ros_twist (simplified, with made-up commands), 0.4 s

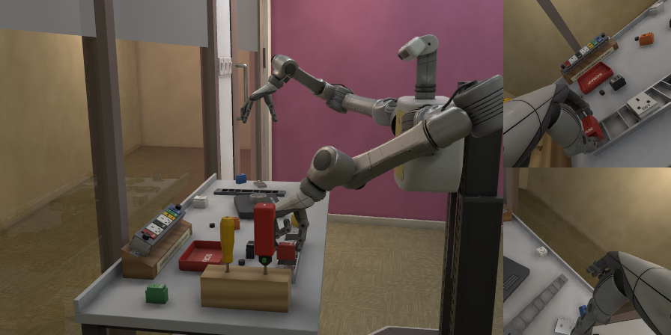R 633 -299 1095, 0 0 -100, 99 17 0, 104, tips 9 -10 133, 25 112 135, 7 113 135, -11 113 131. L 444 524 883, 0 0 -100, -100 1 0, 40, tips 14 -22 134, 26 -78 136, 7 -78 135, -11 -47 60. Base. Camera 324 1680 1325, 17 -96 -21, -99 -17 -2

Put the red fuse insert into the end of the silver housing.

right_twist: {linear: {x: 0.000, y: 0.000, z: 0.000}, angular: {x: 0.00, y: 0.00, z: 0.00}}
right_gripper: {position: 0.104}
right_thumb: {thumb_x: 0.000, thumb_y: 0.000, thumb_z: 0.000}
right_index: {index_x: 0.000, index_y: 0.000, index_z: 0.000}
right_middle: {middle_x: 0.000, middle_y: 0.000, middle_z: 0.000}
right_ring: {ring_x: 0.000, ring_y: 0.000, ring_z: 0.000}
left_twist: {linear: {x: 0.005, y: -0.008, z: -0.026}, angular: {x: 0.02, y: 0.14, z: 0.06}}
left_gripper: {position: 0.025}
left_thumb: {thumb_x: 0.000, thumb_y: 0.003, thumb_z: 0.001}
left_index: {index_x: 0.000, index_y: -0.003, index_z: -0.001}
left_middle: {middle_x: 0.000, middle_y: 0.000, middle_z: 0.000}
left_ring: {ring_x: 0.000, ring_y: 0.000, ring_z: 0.000}
cmd_vel: {linear: {x: 0.000, y: 0.000}, angular: {z: 0.000}}
